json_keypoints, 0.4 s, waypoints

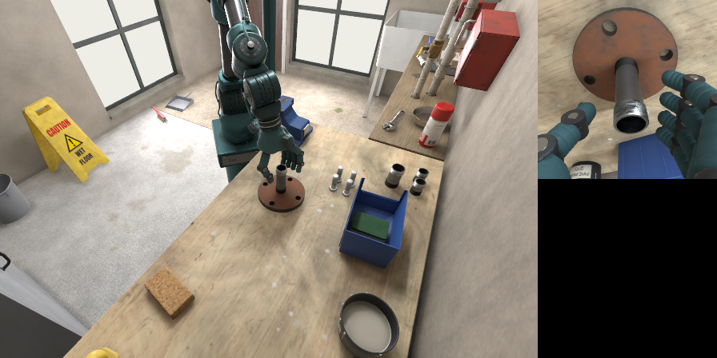R 494 62 105, 19 15 -97, -46 89 5, 64, tips 0 -42 144, 35 40 147, 12 40 147, -12 40 146, -35 40 147. Camera 1040 -107 650, -68 17 -71, 25 97 -1
{"arm": {"points": [471.1, 43.7, 221.9, 512.9, 24.5, 103.4, 474.7, 99.0, 107.5], "thumb": [0.0, -42.0, 144.3], "index": [34.5, 39.8, 146.8], "middle": [11.5, 40.1, 146.9], "ring": [-11.5, 40.1, 146.3], "little": [-34.5, 39.7, 146.6]}}

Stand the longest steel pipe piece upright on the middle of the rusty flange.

{"arm": {"points": [468.9, 42.1, 249.9, 511.0, 22.3, 131.4, 472.1, 98.0, 135.6], "thumb": [0.0, -43.1, 144.3], "index": [34.5, 39.9, 146.8], "middle": [11.5, 40.3, 147.0], "ring": [-11.5, 40.0, 146.3], "little": [-34.5, 39.9, 146.7]}}
